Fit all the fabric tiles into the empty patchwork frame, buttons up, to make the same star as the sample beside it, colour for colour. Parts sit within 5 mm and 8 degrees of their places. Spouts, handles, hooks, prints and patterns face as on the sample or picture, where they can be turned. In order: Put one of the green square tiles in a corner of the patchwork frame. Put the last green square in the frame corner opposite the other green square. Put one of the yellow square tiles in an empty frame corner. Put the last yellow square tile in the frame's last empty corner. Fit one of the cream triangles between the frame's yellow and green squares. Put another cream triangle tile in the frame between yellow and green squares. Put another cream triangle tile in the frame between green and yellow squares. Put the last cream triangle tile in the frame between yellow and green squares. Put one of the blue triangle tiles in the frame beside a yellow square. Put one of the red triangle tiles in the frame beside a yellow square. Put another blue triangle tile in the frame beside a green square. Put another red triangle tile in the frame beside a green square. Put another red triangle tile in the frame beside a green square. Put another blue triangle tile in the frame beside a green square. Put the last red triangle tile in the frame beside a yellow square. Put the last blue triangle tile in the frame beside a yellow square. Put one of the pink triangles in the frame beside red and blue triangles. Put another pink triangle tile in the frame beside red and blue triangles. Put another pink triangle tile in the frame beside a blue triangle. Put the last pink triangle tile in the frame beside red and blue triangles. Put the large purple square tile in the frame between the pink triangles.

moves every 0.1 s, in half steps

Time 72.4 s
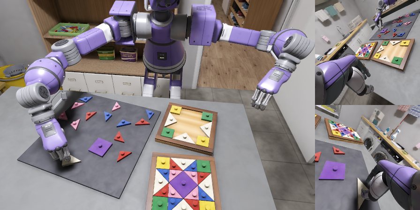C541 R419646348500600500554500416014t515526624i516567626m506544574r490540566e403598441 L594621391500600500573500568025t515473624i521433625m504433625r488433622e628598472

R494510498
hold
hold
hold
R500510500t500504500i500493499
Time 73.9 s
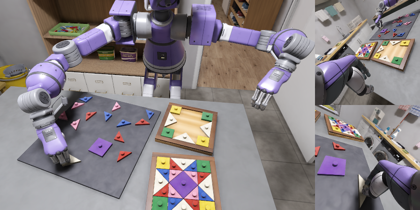C541 R419650348500600500554500416003t515533624i516558625m506544573r490541564e404600441 L594621391500600500573500568025t515473624i521433625m504433625r488433622e628598472

R503470503500498500500t500506498m500500497r500500497
R518460509m500500497r500500497
R535462516500498500500m500500497
R555474527500496500500
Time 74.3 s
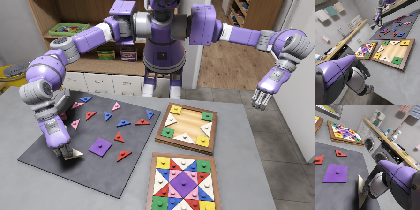C541 R423643350500600500555500416003t515533624i516557625m506544570r490541561e401597442 L594621391500600500573500568025t515473624i521433625m504433625r488433622e628598472

R571488536500496500500i501495498m500500497r500501498
R584498543500496500500
R590500545501496498500e486492515
R593500546502496499500
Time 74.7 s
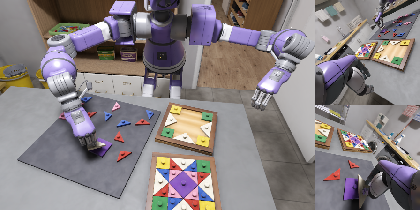C541 R440642359500600499557500418003t515533624i516557625m506544567r490541559e397595447 L594621391500600500573500568025t515473624i521433625m504433625r488433622e628598472

R591500545502496501500
R593500546500496500500
R593500548501496498500
R591500547501496498500
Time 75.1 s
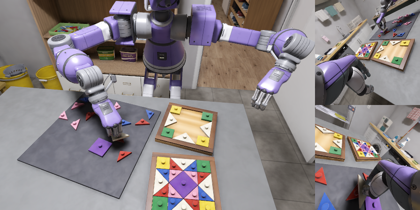C541 R463642371500600500560500420003t515533624i516558625m506544567r490542559e398595446 L594621391500600500573500568025t515473624i521433625m504433625r488433622e628598472

R591500545500496500500e520494478
R592500543500496500500e526494474
R593500546502494499500e528498472
R593502548e535502468
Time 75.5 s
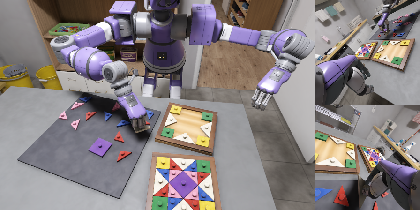C541 R483642381500600500563500422003t515533624i516558625m506544567r490542559e403594440 L594621391500600500573500568025t515473624i521433625m504433625r488433622e628598472

R591500545500496500500e540502465
R593500546500496500500e547502463
R593500546500496500500e552500462
R593500546500496500500t502506499
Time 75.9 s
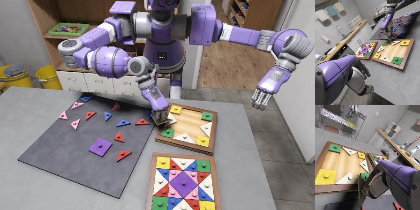C541 R504642391500600500565500424003t515533624i516558625m506544567r490542559e414595432 L594621391500600500573500568025t515473624i521433625m504433625r488433622e628598472

R591500545500496500500
R593498548501496498500
R591498547501496498500
R588500544500496500500
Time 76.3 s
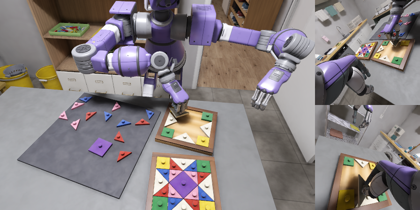C541 R521642400500600500567500425003t516533624i516558625m506544567r490542559e429596425 L594621391500600500573500568025t515473624i521433625m504433625r488433622e628598472

R579502538500496500500e572498478
R561506529500496500500
R544510522498496499500
R527514515
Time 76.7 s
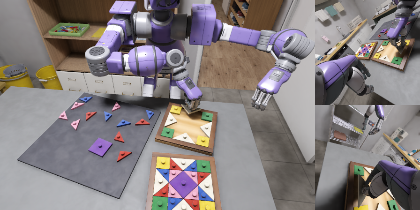C541 R536643408500600499569500428003t516533624i516558625m506544567r490542559e442596421 L594621391500600500573500568025t515473624i521433625m504433625r488433622e628598473

R514514508
hold
hold
hold
hold
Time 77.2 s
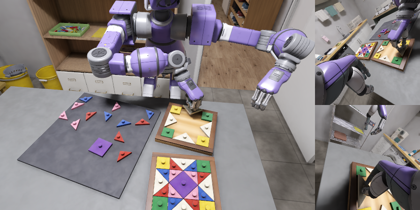C541 R537645408500600499569500428003t516533624i516558625m506544567r490542559e444598421 L594621391500600500573500568025t515473624i521433625m504433625r488433622e628598473

R501506498500496500500
R499510498500492500500
R498510499
R500508500
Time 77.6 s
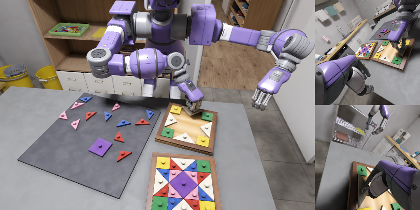C541 R537646408500600499571499430003t516533624i516558625m506544567r490542559e443599421 L594621391500600500573500568025t515473624i521433625m504433625r488433622e628598473

R500508500t499506498
R500508500
R501508502
R501506502
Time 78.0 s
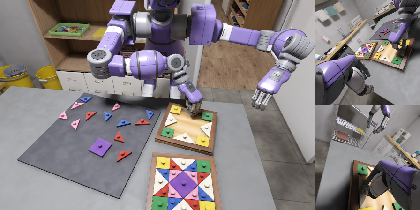C541 R537648408500600499571500430002t515533624i516558625m506544567r490542559e443600422 L594621391500600500573500568025t515473624i521433625m504433625r488433622e628598473

R501502502
hold
hold
hold
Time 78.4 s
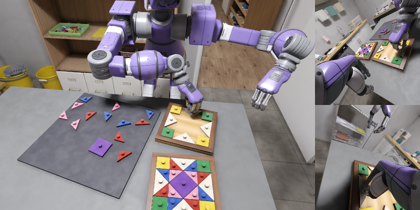C541 R537648409500600499571500430002t515534624i516558625m506544567r490542559e443600422 L594621391500600500573500568025t515473624i521433625m504433625r488433622e628598473

R500502500502502501500t500503499i500497499
R502504501t500499500i500499500
R502502501500502500500i500501500
Rt500499500i500502500
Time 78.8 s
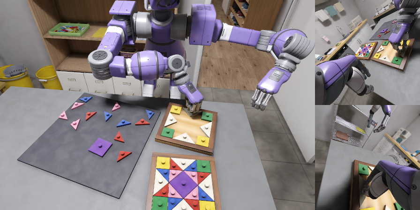C541 R537649409500600500570500429004t515532624i516558625m506544567r490542559e444600421 L594621391500600500573500568025t515473624i521433625m504433625r488433622e628598473

Rt500498500i500503500
Rt500497500i500503500
Rt500495500i499506500m500500502r500499503
R500498500i499506500r500499505
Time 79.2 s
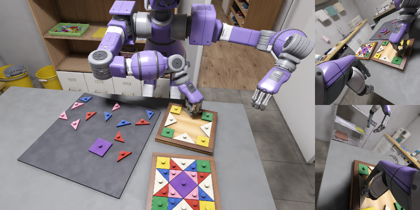C541 R537649409500600500570500429009t515529624i516562625m506544567r490541559e444601421 L594621391500600500573500568025t515473624i521433625m504433625r488433622e628598473

R498486499m500500502r500499505
R494474500m500500502r500500504
R482470499m500500502
R467474499500498500500m500500502r500500502e468476504
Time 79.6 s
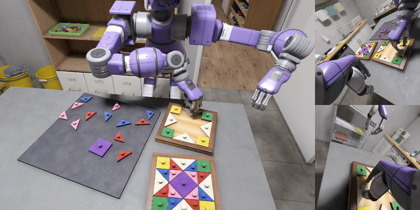C541 R535644409500600500570500429014t515527624i515567625m506544570r490540565e442598421 L594621391500600500573500568025t515473624i521433625m504433625r488433622e628598473

R448486501m500500502
R430496500500498500500m500500502
R419500499500498500500m500500502
R411500499m500500502
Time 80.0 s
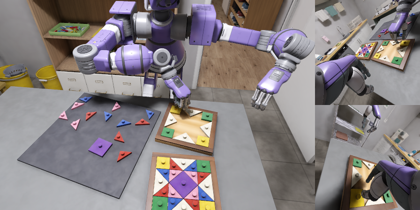C541 R521642408500600499571499430014t515527624i515567625m506544572r490540566e428596425 L594621391500600500573500568025t515473624i521433625m504433625r488433622e628598472

R409500499502496501500m500500502e412492543
R411502499e412490549
R416502498
R424506498500498500500
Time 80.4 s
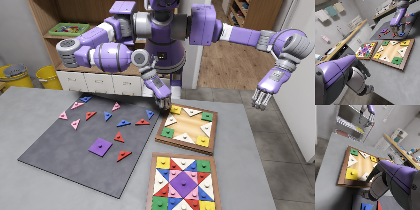C541 R502643408500600500573500431014t515527624i515567625m506544574r490540566e409595436 L594621391500600500573500568025t515473624i521433625m504433625r488433622e628598472

R440512499
R454518500501498502500
R473518501
R487516501
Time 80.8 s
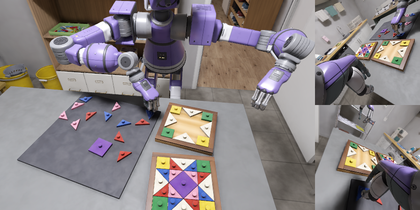C541 R492645408500600500574500432014t515527624i515567625m506544574r490540566e400597443 L594621391500600500573500568025t515473624i521433625m504433625r488433622e628598472

R496510499
hold
hold
hold
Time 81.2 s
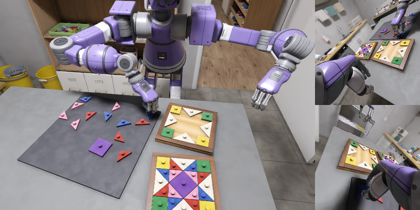C541 R491647408500600500574500432014t515527624i515567625m506544574r490540566e400597444 L594621391500600500573500568025t515473624i521433625m504433625r488433622e628598472

R500510500t500505500i500495500
R500520500
R500520500i500495500
R500512500t500504500i500495500
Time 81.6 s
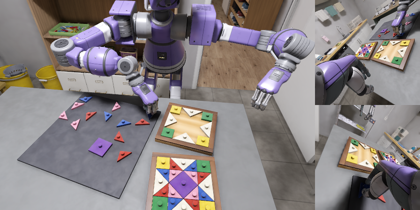C541 R491651408500600500574500433007t515531624i515562626m506544574r490540566e400599444 L594621391500600500573500568025t515473624i521433625m504433625r488433622e628598472

R500506500t500504500i501495500
Rt500504500i501495500
R500502500t500505500i500499500
Rt500501500i500497499
Rt501505498i501493497m500500499r500500498
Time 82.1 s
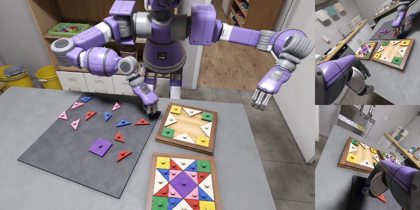C541 R491651408500600500574500432003t515534625i516560626m506544574r490540566e400599444 L594621391500600500573500568025t515473624i521433625m504433625r488433622e628598472

R500500500i501492498m500500497r500500497
R502486501500498500500t500506498i501492498
R504470499m500500497r500500497
R519460497500496500500m500500497r500500497e513474483
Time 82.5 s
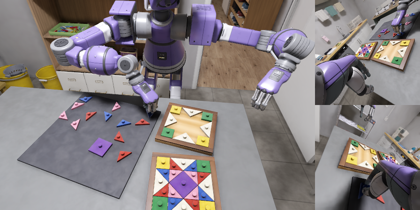C541 R491648408500600500574500433002t515534624i516558626m506544571r490540563e400598443 L594621391500600500573500568025t515473624i521433625m504433625r488433622e628598472

R539460492500492500500i501494498m500500497e525470469
R561474487500488500500
R576490487500488500500m500500497r500501498
R583498485499488498500
